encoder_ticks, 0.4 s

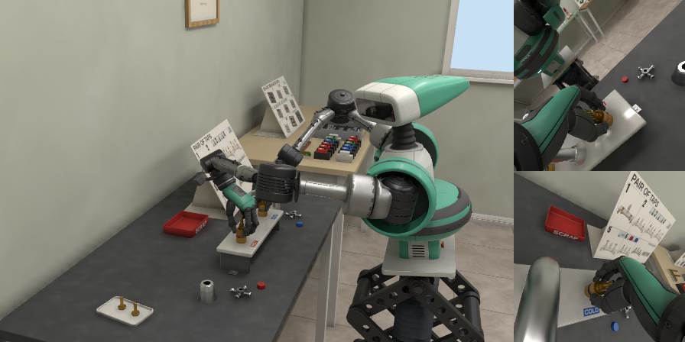R joints 123 33 -116 118 68 -85 116, 489 -103 108, 0 0 -100, 86 -51 0, 21, tips 16 28 124, 24 64 125, 6 65 125, -10 40 64, -21 39 58. L joints 106 18 -104 64 123 -113 -143, 493 109 108, 0 1 -100, 98 -18 0, 22, tips 16 -30 124, 24 -65 125, 6 -68 125, -10 -40 65, -21 -39 59. Torso joints 218. Base. Camera -2 1510 812, 29 -90 -33, -95 -31 2
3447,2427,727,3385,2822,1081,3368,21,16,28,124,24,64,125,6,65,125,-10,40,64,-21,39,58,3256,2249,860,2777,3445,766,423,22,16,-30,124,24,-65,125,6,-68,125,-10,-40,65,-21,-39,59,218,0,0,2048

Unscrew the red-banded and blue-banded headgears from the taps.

3473,2620,678,3448,2784,1449,2792,6,18,61,110,21,47,119,6,48,118,-10,40,60,-21,40,55,3259,2412,868,2893,3583,1020,875,4,20,-67,105,21,-43,117,5,-46,116,-10,-40,60,-20,-40,54,219,0,0,2048
